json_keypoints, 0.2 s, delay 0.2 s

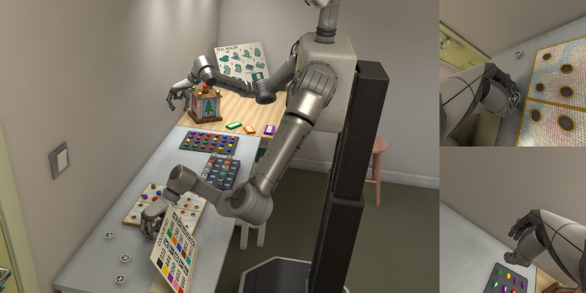R 638 -280 252, 0 0 -100, 100 0 0, 39, tips 14 23 134, 25 78 135, 7 78 136, -11 44 71. L 562 322 17, -5 11 -99, -77 -64 -3, 23, tips 15 -30 134, 26 -69 136, 7 -68 135, -11 -44 68. Base. Camera 159 1407 990, 14 -87 -47, -98 -19 4
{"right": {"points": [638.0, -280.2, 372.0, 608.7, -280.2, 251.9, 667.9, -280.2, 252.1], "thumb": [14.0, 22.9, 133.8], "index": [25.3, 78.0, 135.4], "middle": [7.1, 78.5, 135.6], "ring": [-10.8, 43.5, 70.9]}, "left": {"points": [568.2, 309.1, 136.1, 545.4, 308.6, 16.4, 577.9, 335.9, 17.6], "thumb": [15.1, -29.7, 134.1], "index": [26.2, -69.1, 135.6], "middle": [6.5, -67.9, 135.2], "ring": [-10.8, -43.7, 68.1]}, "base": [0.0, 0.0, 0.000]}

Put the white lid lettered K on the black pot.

{"right": {"points": [638.4, -280.1, 371.9, 608.9, -279.9, 251.8, 668.3, -279.9, 252.0], "thumb": [13.7, 22.6, 133.9], "index": [25.4, 78.0, 135.4], "middle": [7.0, 79.0, 135.5], "ring": [-10.8, 43.5, 71.0]}, "left": {"points": [563.0, 298.1, 173.4, 545.8, 302.6, 53.9, 567.2, 319.9, 54.6], "thumb": [16.8, -47.7, 128.5], "index": [24.1, -59.0, 132.6], "middle": [5.8, -57.9, 132.3], "ring": [-10.8, -44.2, 63.3]}}
